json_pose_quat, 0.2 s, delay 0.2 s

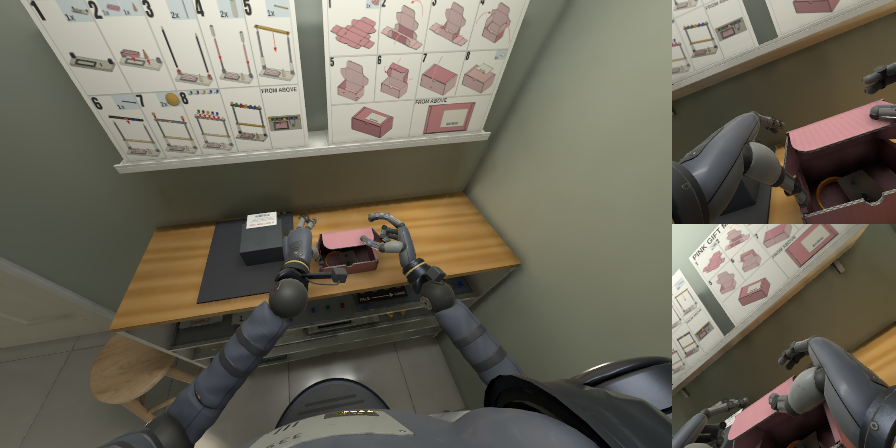R 488 -156 971, 55 83 -5, 80 -51 31, 46, tips 14 17 125, 24 77 125, 6 78 125, -10 40 66, -21 39 59. L 505 -12 921, 56 -31 -77, -83 -11 -55, 96, tips 16 12 122, 23 -106 124, 6 -107 125, -10 -40 66, -21 -39 60. Base. Head -9 49. Camera 126 -11 1422, 65 -10 -75, -15 -99 0
{"right": {"position": [0.488, -0.156, 0.971], "rotation": [0.227, -0.577, -0.438, -0.651], "gripper": 0.046, "thumb": [0.014, 0.017, 0.125], "index": [0.024, 0.077, 0.125], "middle": [0.006, 0.078, 0.125], "ring": [-0.010, 0.040, 0.066], "little": [-0.021, 0.039, 0.059]}, "left": {"position": [0.505, -0.012, 0.921], "rotation": [0.091, -0.670, 0.662, -0.325], "gripper": 0.096, "thumb": [0.016, 0.012, 0.122], "index": [0.023, -0.106, 0.124], "middle": [0.006, -0.107, 0.125], "ring": [-0.010, -0.040, 0.066], "little": [-0.021, -0.039, 0.060]}, "base": [0.000, 0.000, 0.000], "head": [-0.152, 0.852]}

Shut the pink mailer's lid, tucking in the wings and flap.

{"right": {"position": [0.492, -0.166, 0.963], "rotation": [0.240, -0.588, -0.439, -0.635], "thumb": [0.011, 0.017, 0.124], "index": [0.024, 0.078, 0.125], "ring": [-0.010, 0.040, 0.067]}, "left": {"position": [0.506, -0.012, 0.915], "rotation": [0.094, -0.669, 0.662, -0.325], "thumb": [0.013, 0.017, 0.120], "index": [0.024, -0.105, 0.124]}, "head": [-0.150, 0.850]}
